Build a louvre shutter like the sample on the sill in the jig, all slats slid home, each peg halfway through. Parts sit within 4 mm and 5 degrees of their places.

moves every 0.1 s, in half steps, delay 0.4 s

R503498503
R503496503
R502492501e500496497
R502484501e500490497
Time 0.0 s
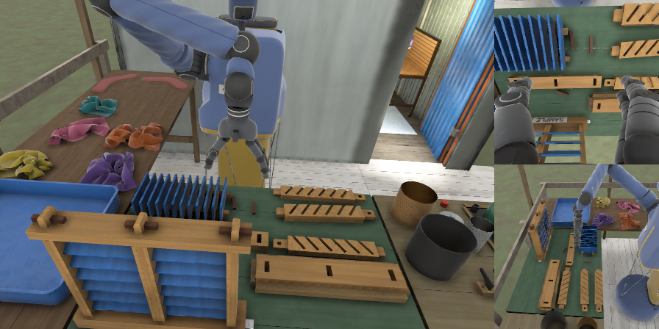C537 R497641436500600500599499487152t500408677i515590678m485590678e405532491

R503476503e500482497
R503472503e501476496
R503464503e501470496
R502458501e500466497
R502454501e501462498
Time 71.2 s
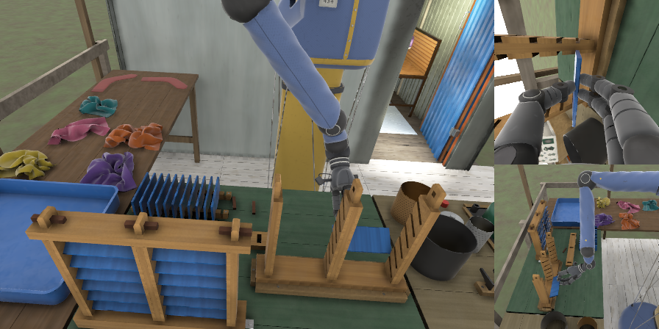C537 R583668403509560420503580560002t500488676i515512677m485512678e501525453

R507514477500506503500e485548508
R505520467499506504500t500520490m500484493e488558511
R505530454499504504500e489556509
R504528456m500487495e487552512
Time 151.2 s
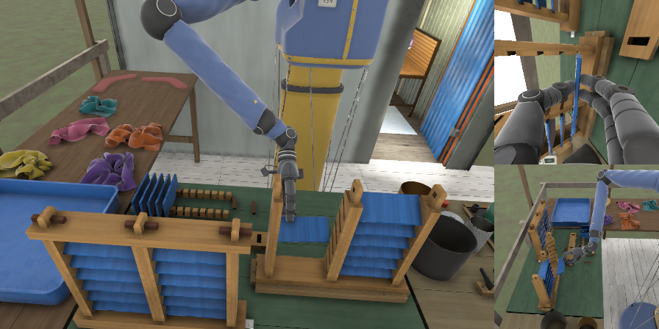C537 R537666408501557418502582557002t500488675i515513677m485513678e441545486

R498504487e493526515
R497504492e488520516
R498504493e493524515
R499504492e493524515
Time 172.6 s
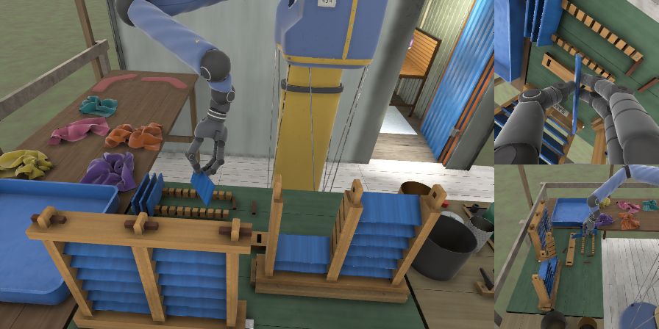C537 R469653447473591468584539539002t500488675i515513678m485513678e406547535

R580482466485468514500e516514472
R577482466485468514500e517512478
R580482466485468514500e512516484
R580482466485468514500e508516491
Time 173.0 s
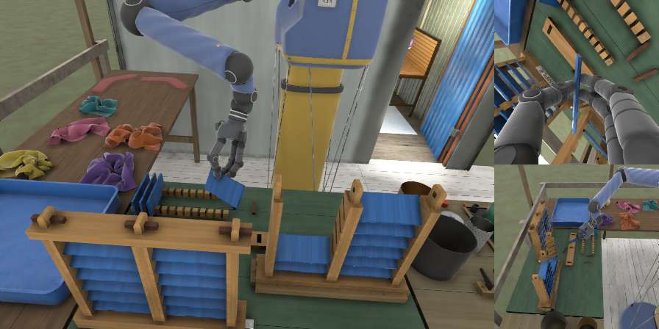C537 R485650439474584452568551552002t500488675i515513678m485513678e412552525

R578482467484468513500e503508500
R578482467485468511500
R577480466485466511500
R578478465484466513500
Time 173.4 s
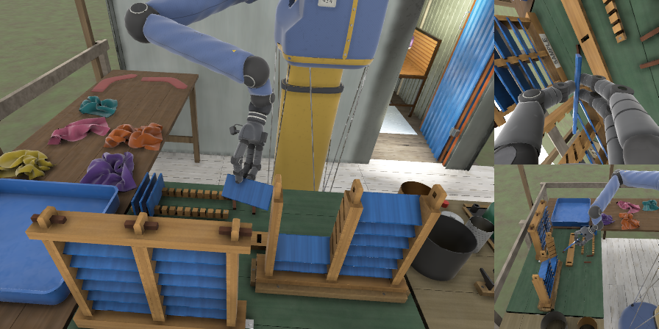C537 R502647430478576438548563560002t500488675i515513678m485513678e418556517

R578480465484466513500t500518491i500483492
R575482465485466511500
R565486461487472509500
R548494460489478506500
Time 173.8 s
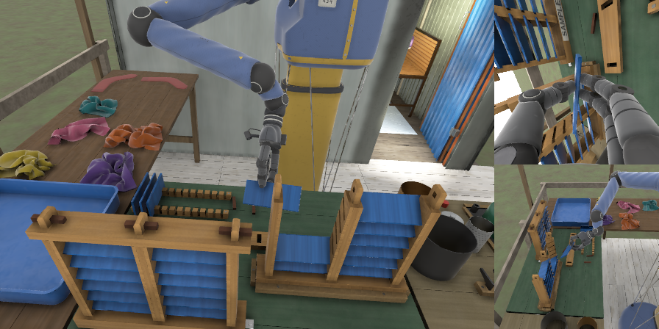C537 R519644422487567427527573562002t500488675i515513678m485513678e421558514

R531506461492484503500
R517512465496490502500
R507508480
R502500494498498499500
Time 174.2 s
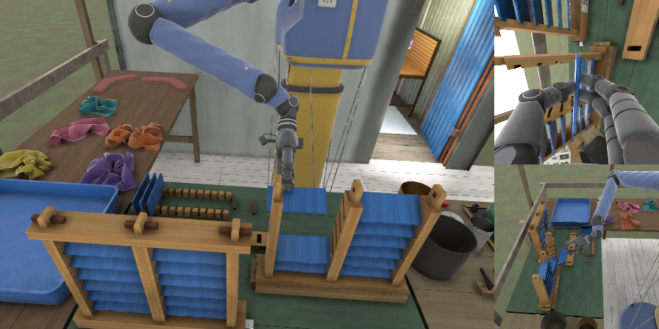C537 R534642414497559420507580559002t500488675i515513678m485513678e424554508

hold
hold
hold
R503498503
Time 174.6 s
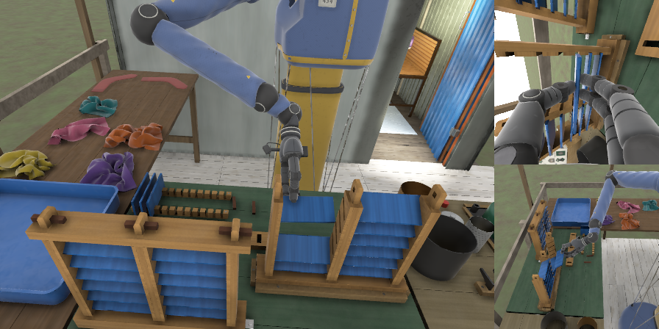C537 R537644407501558418502582558002t500488675i515513678m485513678e427554504

hold
R503498505
hold
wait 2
R504500493501502498500
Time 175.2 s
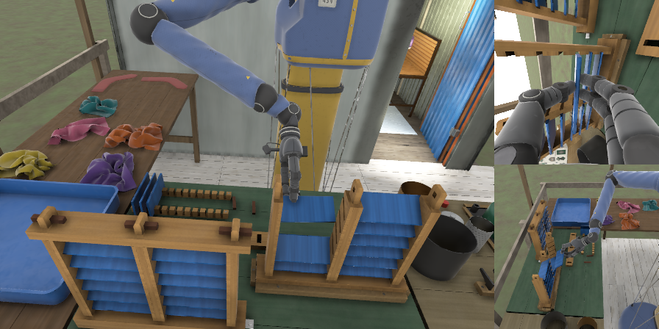C537 R537644408502557418502582557002t500488675i515513678m485513678e427553504

R503502484504504498500
R500502484
R498502487
R497502492
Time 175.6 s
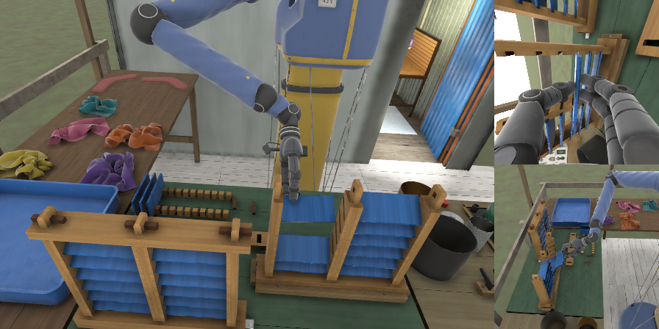C537 R537644408502557418502582557002t500488675i515513678m485513678e427553504

R498502493
R498502493
R501504490500502500500
R503506487500504503500
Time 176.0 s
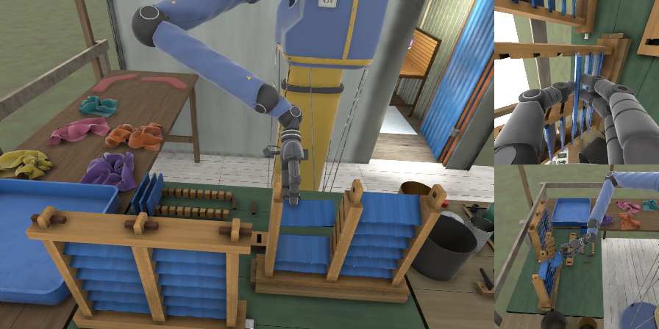C537 R537645405501559419504581559002t500488675i515513678m485513678e428555503

R507510482502506504500
R508514478500506503500
R507518474500504503500
R502520470
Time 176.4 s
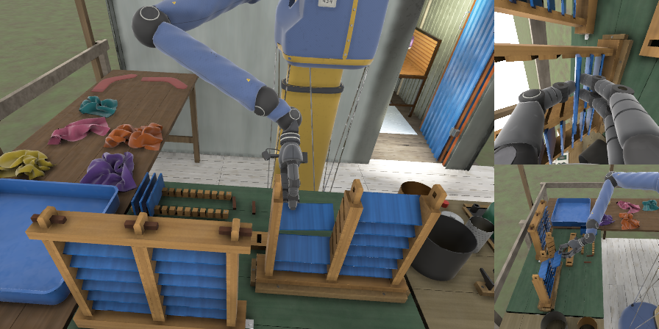C537 R536647402500559419504581559002t500488675i515513678m485513678e429555502

R500520466
R499516473
R502510483
R501502493
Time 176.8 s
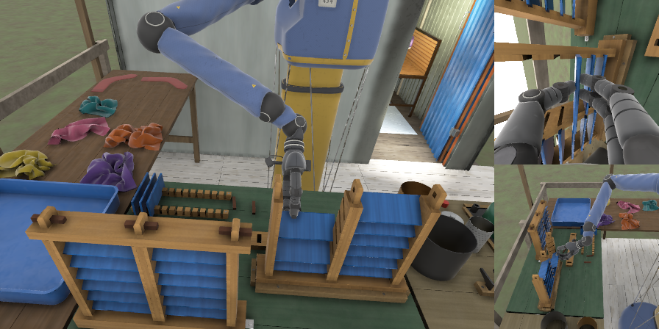C537 R537651397496559420505581559002t500488675i515513678m485513678e433559498

R503498500
Rt500518492i500483492m500483492
hold
Rt500513494i500487494m500487494
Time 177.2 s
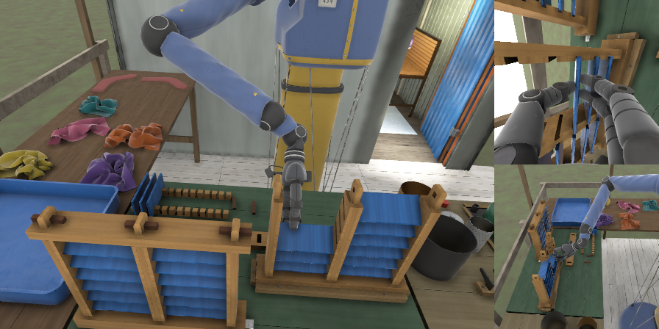C537 R537655391495559420505580559002t500488675i515513678m485513678e436560496

Rt500505498i500496498m500496498
Rt500499500i500501500m500501500
Rt500498500i500502500m500502500
Rt500497500i500502500m500502500
Ri500502500m500502500
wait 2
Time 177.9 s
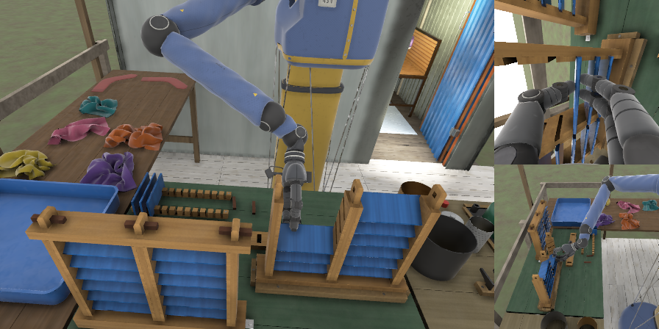C537 R537655391496559420505580559005t500487675i515514678m485514678e436560496

R502494507t500498501i500501500
R503480524t500497501i500501500
R503466545500502500500m500501500
R495460561502504494500
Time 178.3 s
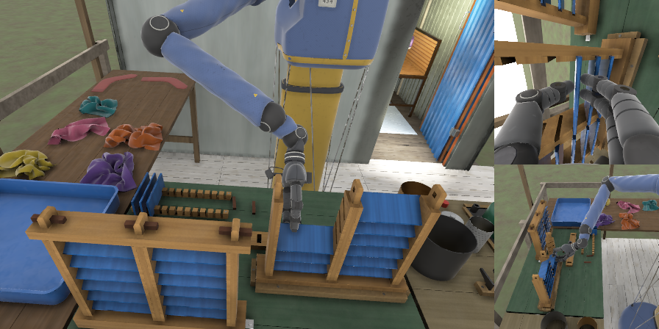C537 R537655390496559420505580559009t500485675i515516678m485516678e437560496

R481464568503508487500
R463482558507514480500
R448500545511520475500e457504558
R436510537512524474500e459498557
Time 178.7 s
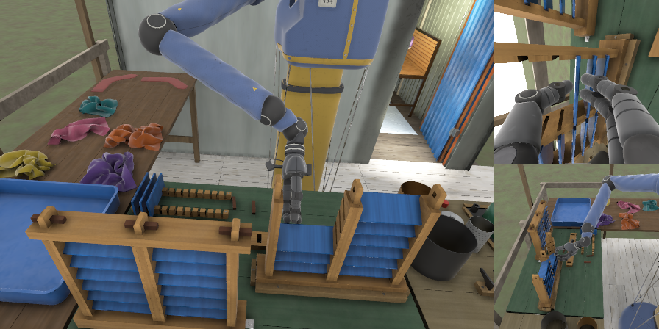C537 R537651397495560420506580559012t500482676i515517678m485517678e434560498

R431512541512526476500e462496557
R427512545513528479500e464494554
R423512547514528481500e467488551
R421512545516530482500e466484545
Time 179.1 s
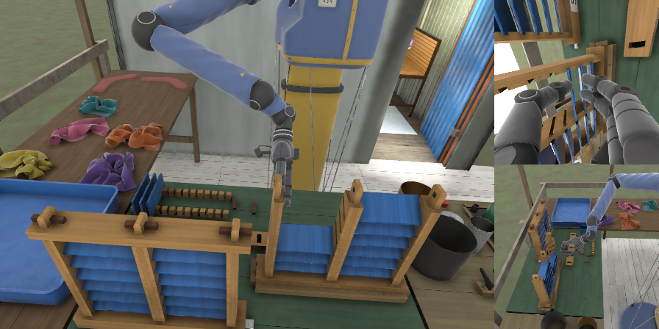C537 R527648408496565424525574562013t500482676i515517678m485518678e425560510

R420514547517530483500
R416514549517530486500
R416514549517532486500
R416512549517532486500
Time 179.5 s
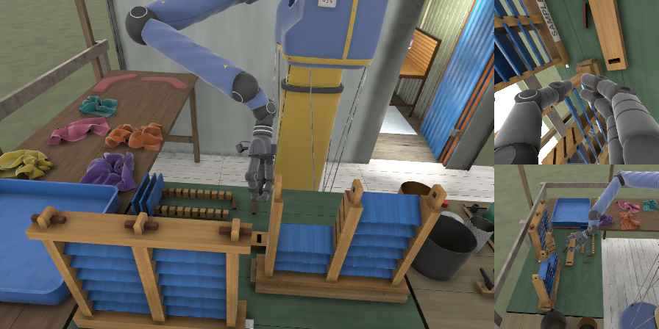C537 R510652418493573432549562561013t500482676i515517678m485518678e416558521

R414512550518532489500e477472536
R414514550519532490500
R413514549519532490500
R410516549519532490500
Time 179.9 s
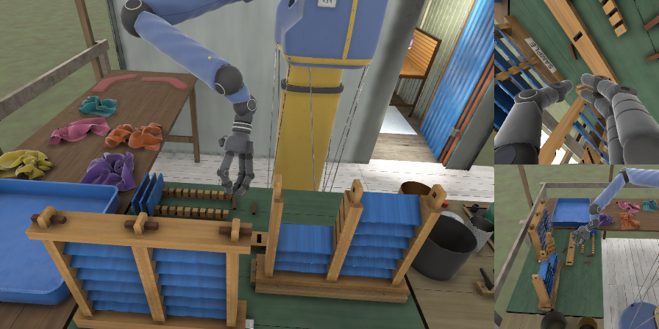C537 R491655428488581443569548554013t500482676i515517678m485518678e410555531

R412514550519532490500
R412514550521532491500
R412514550519532493500
R412514550519532493500
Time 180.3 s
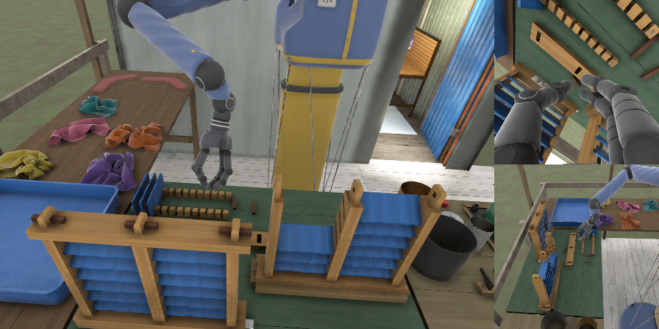C537 R472659439484589457584535541013t500482676i515517678m485518678e405550540

R410514549519530493500e488482529
R412514550519530493500e490482523
R412516550519530493500
R421520545517528493500
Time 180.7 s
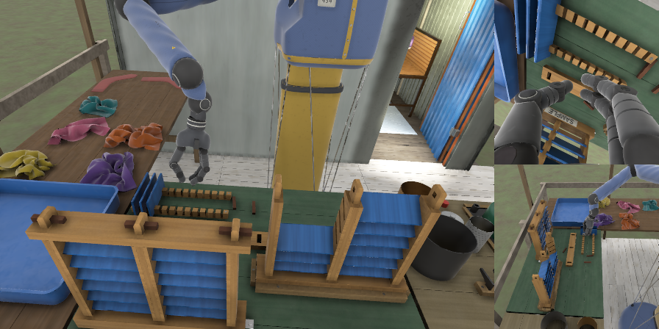C537 R452663450482595474594524524013t500482676i515517678m485518678e402546548

R433524537515524495500
R455532525511516496500
R477536514506510500500
R491522508
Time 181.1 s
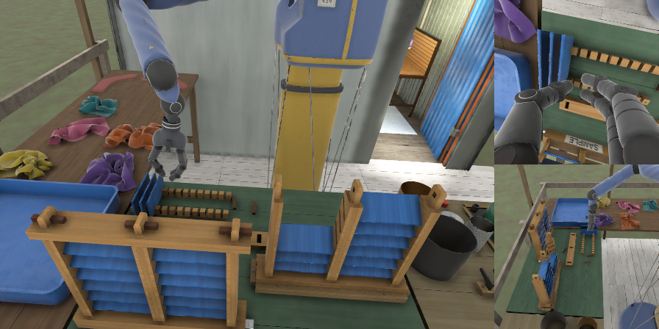C537 R432668460484598492599516505013t500482676i515517678m485518678e399542554

hold
R503496503500500500500
R503496503
hold
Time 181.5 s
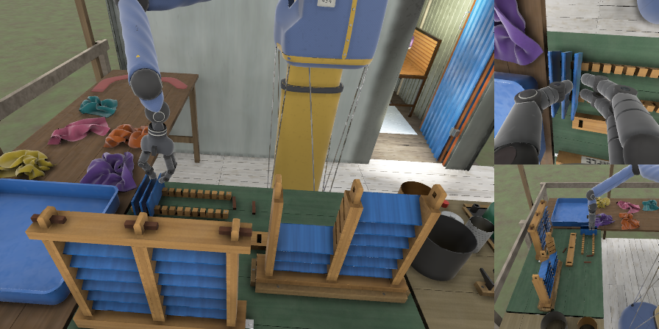C537 R423675465486599500599514495013t500482676i515517678m485518678e399544555

hold
hold
hold
R503494500
hold
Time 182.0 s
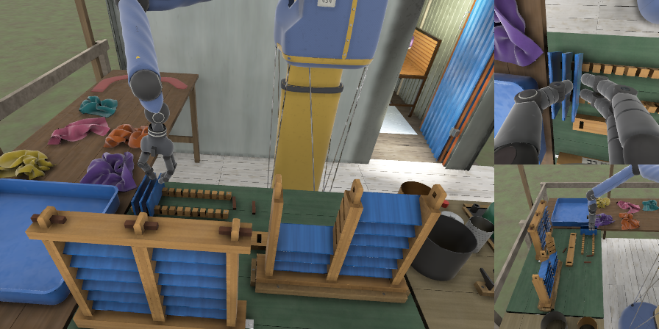C537 R423675465486599500599514495013t500482676i515517678m485518678e399544555

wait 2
R502510504
R500522506
R500526506
R502522504
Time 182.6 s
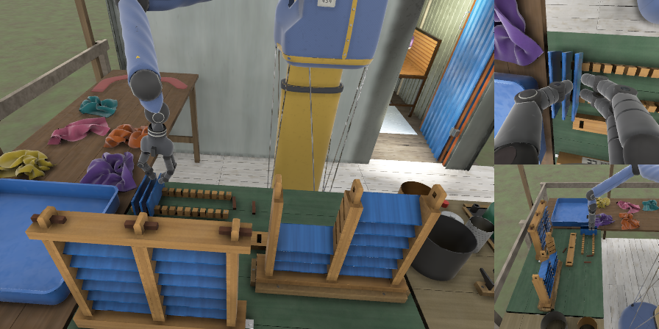C537 R423675465486599500599514495013t500482676i515517678m485518678e399544555

R502516501
R500510503
R500504503t500498501
R500502503t500497501
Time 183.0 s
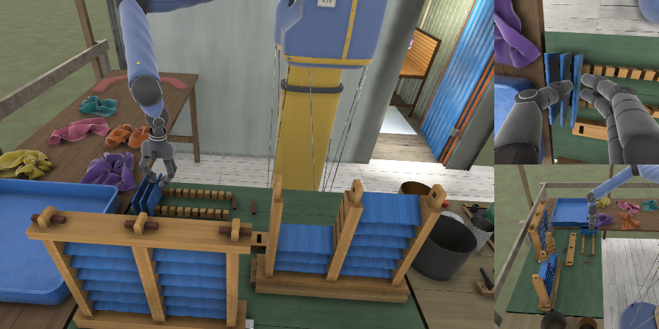C537 R422680466486599500599514495013t500482676i515517678m485518678e400545554

Rt500501501i500496500m500496500
Rt500502501i500495500m500495500
Rt500502501
Rt500498501i500499500m500495500
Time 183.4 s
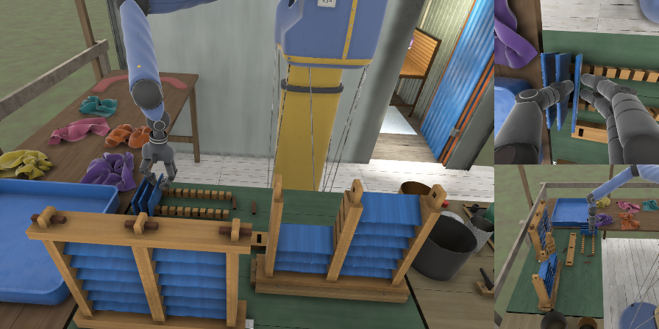C537 R422682465486599500599514495011t500484675i515517678m485518678e400547554

Rt500502499i500497499m500497499
Rt500511495i500490496m500491496
Rt500519491i500485493m500486493
Rt500520490i500484493m500485493
R502492501t500520490i500484493m500485493
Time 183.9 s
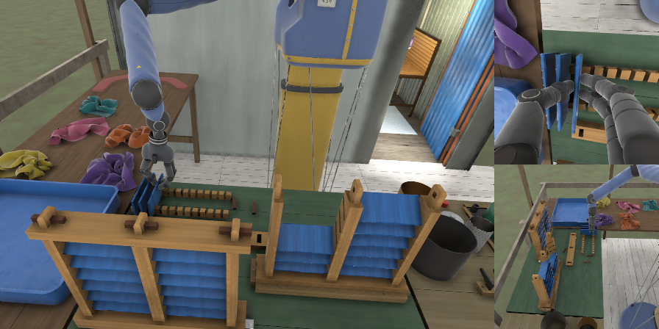C537 R422683466486599500599514495006t500485676i515514678m485513678e400547554

R502472501
R504448501
R511426502502498501500
R521410497500496503500e495470503
R542412488496490505500
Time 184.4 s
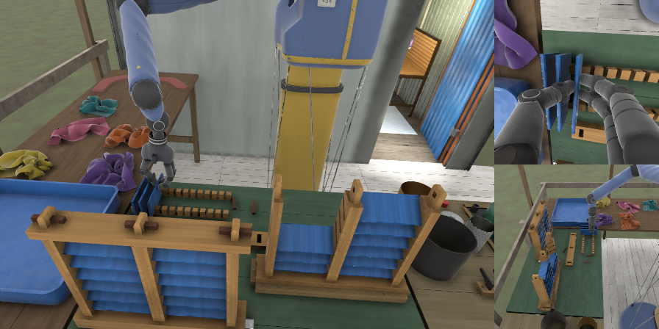C537 R422683466486599500599514495003t500487675i515512677m485512677e400547554

R562424477493482508500
R579448470491474511500
R587464464488470514500
R587474464487470515500
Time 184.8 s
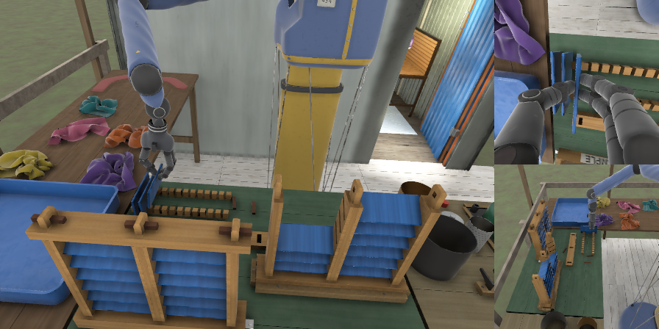C537 R424669465486599500599514496002t500488675i515513678m485513678e398541556

R587474464487468515500
R585474465487468512500e514508459
R585474465487468512500
R584474467485468514500
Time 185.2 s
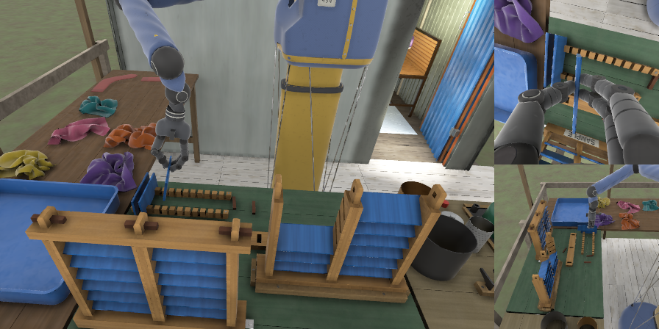C537 R439657459479597489597522512002t500488675i515513678m485513678e399541552

R584476467485468514500
R585474465485468514500
R584474464485468514500
R584474464485468514500
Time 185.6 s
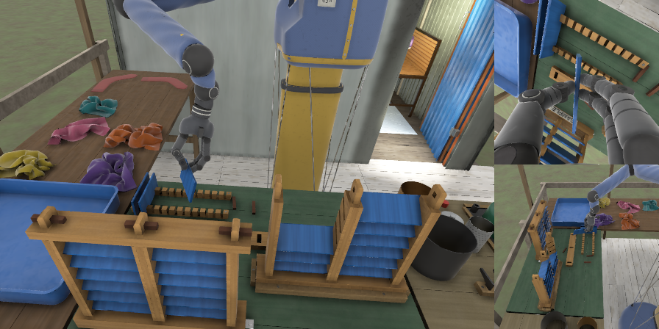C537 R457652451474593474588534532002t500488675i515513678m485513678e403543542

R584476467485468514500e523514461
R584476467485468514500e521510463
R585474465485468514500
R585474465487468512500
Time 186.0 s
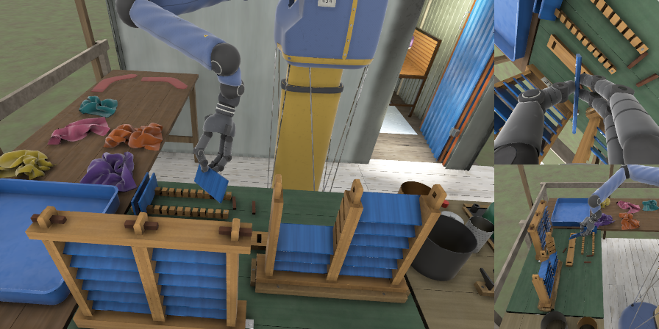C537 R475646442473586458574547548002t500488675i515513678m485513678e408548531

R584474467487468512500t500518492m500484493
R583474466484468513500
R585474465484468513500
R583474466485468514500e500506497
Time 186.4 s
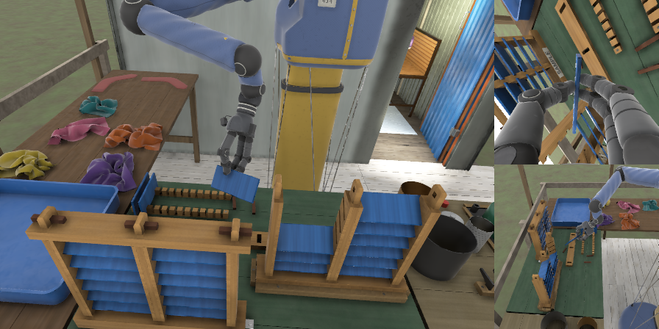C537 R493642434476579443556559558002t500488675i515513678m485513678e415551520

R585472465485466514500e499498502
R583472466485466511500e494492510
R581472464485468511500e495488503
R570480462487472509500e495482496
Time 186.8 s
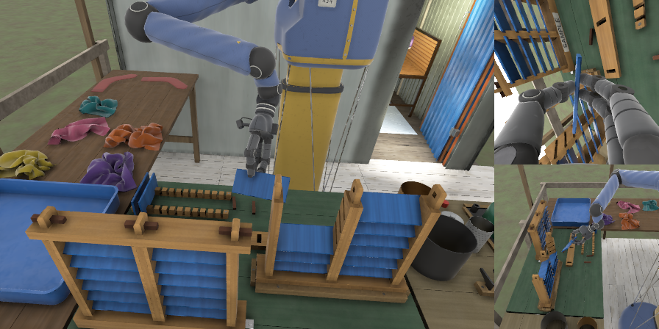C537 R511637426484570431535570562002t500488675i515513678m485513678e420555514

R555490461489476506500
R536502462492484503500
R519508466494490500500
R509506481
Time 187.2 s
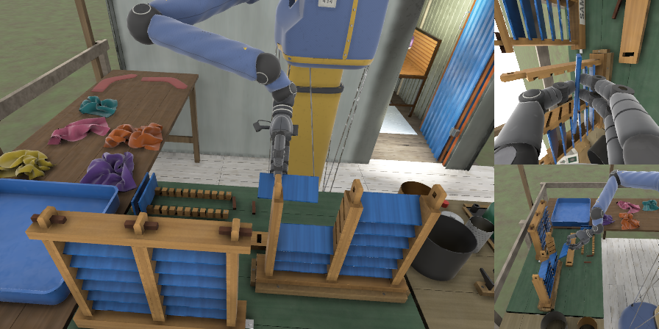C537 R528632417494562422513578561002t500488675i515513678m485513678e422555511

R504498495
hold
hold
R501500493
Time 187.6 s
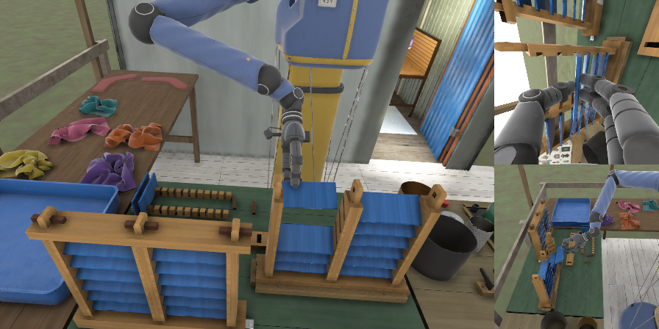C537 R537633409501558418502582558002t500488675i515513678m485513678e425554507

R500504484500502497500
R500504484
R500502487
R499502492
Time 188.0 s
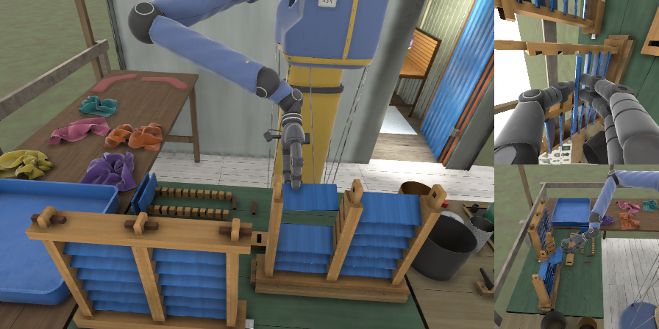C537 R537633408502557418502582557002t500488675i515513678m485513678e424554507

R498502493
R498504493
R499504492500502500500
R505506488500504503500
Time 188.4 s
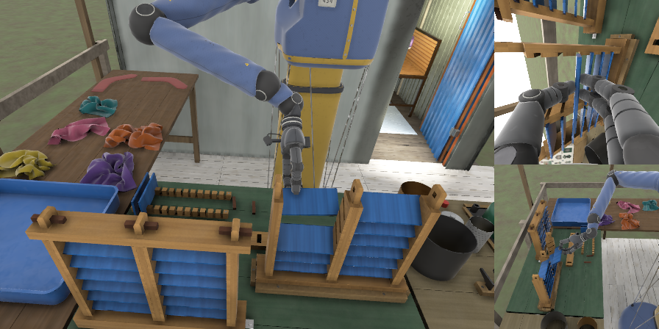C537 R537634405502557418504582557002t500488675i515513678m485513678e425554506

R507508482499506504500
R507514477499506504500
R507518474500504503500
R502520470e519504482
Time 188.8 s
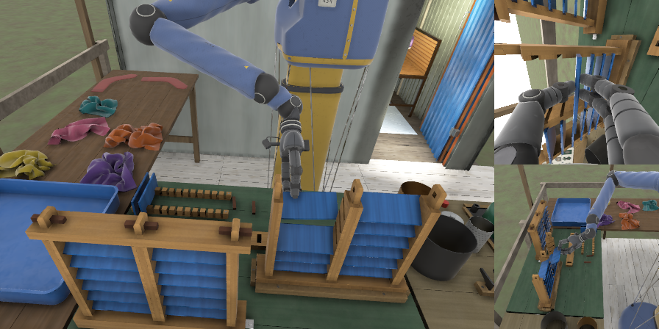C537 R536636402501557418504582557002t500488675i515513678m485513678e426555506

R500520466e519500482
R499516473
R502510483
R502502494
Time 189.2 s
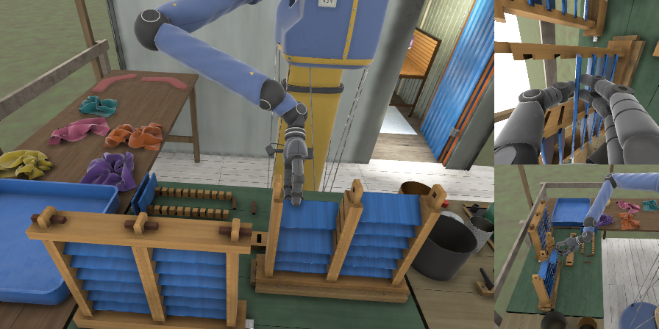C537 R537640397497557418504582557002t500488675i515513678m485513678e430558502

R503498500
hold
hold
Rt500509497i500492497m500491497
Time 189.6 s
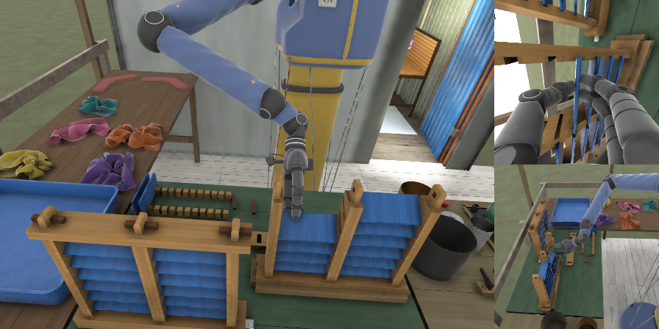C537 R537644391497557418504582557002t500488675i515513678m485513678e433558499

Rt500501500i500499500m500499500
Rt500499500i500502500m500501500
Rt500497500i500503500m500503500
hold
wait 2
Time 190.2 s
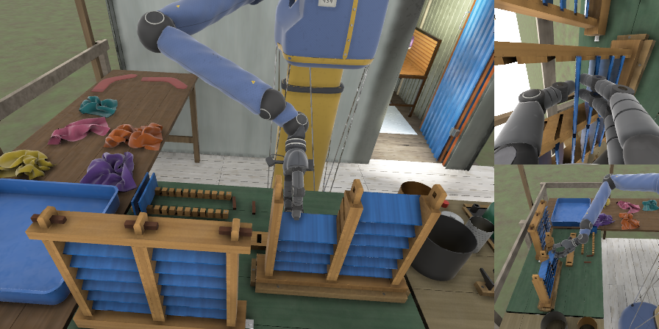C537 R537644391497557418504582557004t500487676i515513678m485514678e433558498

Rt500498500i500501500m500501500
R501488514
R502474534t500497501i500501500
R497466556501504498500i500501500
R484466568503510497500
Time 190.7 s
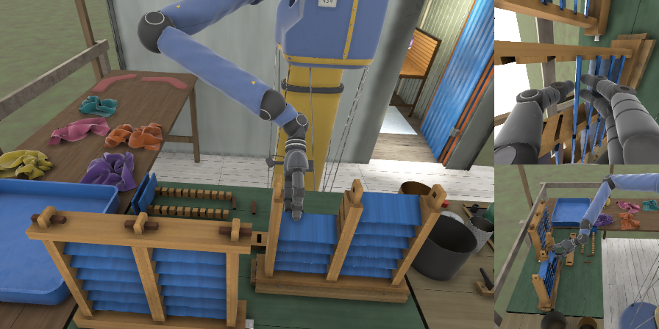C537 R537644390497557418504582557009t500485676i515516678m485516678e433558498

R461480569507518495500
R435500563511526491500e474532549
R420516553513530488500e478530544
R413522549515532486500e480526541
